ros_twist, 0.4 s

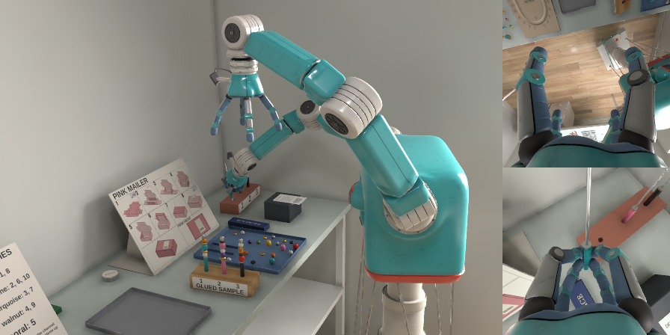R 611 -549 943, 41 -55 -73, -88 -2 -48, 12, tips 0 -13 122, 13 0 123, 0 13 123, -13 0 122. L 401 288 1399, 1 0 -100, 25 -97 1, 126, tips 0 73 123, 73 0 123, 0 -73 123, -73 0 123. Base. Camera 203 1512 1713, 15 -94 -31, -99 -14 -4

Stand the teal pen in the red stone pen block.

right_twist: {linear: {x: 0.007, y: -0.140, z: -0.009}, angular: {x: -0.27, y: -0.24, z: 0.32}}
right_gripper: {position: 0.000}
right_thumb: {thumb_x: 0.000, thumb_y: 0.000, thumb_z: 0.000}
right_index: {index_x: 0.000, index_y: 0.000, index_z: 0.000}
right_middle: {middle_x: -0.003, middle_y: 0.000, middle_z: -0.002}
right_ring: {ring_x: 0.002, ring_y: 0.001, ring_z: -0.003}
left_twist: {linear: {x: 0.000, y: 0.000, z: 0.000}, angular: {x: 0.00, y: 0.00, z: 0.00}}
left_gripper: {position: 0.126}
left_thumb: {thumb_x: 0.000, thumb_y: 0.000, thumb_z: 0.000}
left_index: {index_x: 0.000, index_y: 0.000, index_z: 0.000}
left_middle: {middle_x: 0.000, middle_y: 0.000, middle_z: 0.000}
left_ring: {ring_x: 0.000, ring_y: 0.000, ring_z: 0.000}
cmd_vel: {linear: {x: 0.000, y: 0.000}, angular: {z: 0.000}}
